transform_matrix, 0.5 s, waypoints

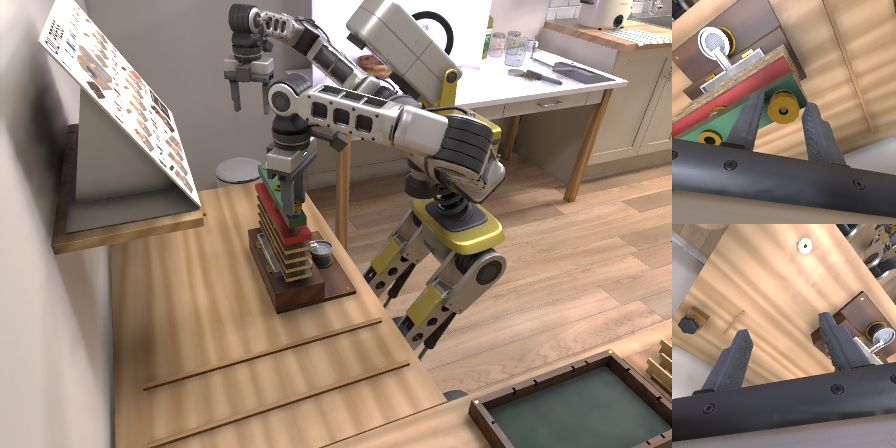R 421 -219 1098, 0 0 -100, -83 56 0, 67. L 442 184 1056, 0 0 -100, 69 72 0, 39. Base. Camera 673 941 1539, -32 -76 -56, -93 38 2
right matrix: -0.565 -0.825 0.003 0.421 -0.825 0.565 0.003 -0.219 -0.004 0.000 -1.000 1.098; gripper: 0.067
left matrix: -0.724 0.690 0.001 0.442 0.690 0.724 0.000 0.184 0.000 0.001 -1.000 1.056; gripper: 0.039
base: 0.000 0.000 0.000

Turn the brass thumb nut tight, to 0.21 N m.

right matrix: -0.575 -0.818 0.003 0.421 -0.818 0.575 0.004 -0.219 -0.005 0.000 -1.000 1.098
left matrix: -0.957 -0.289 -0.003 0.442 -0.289 0.957 0.004 0.184 0.001 0.005 -1.000 1.057
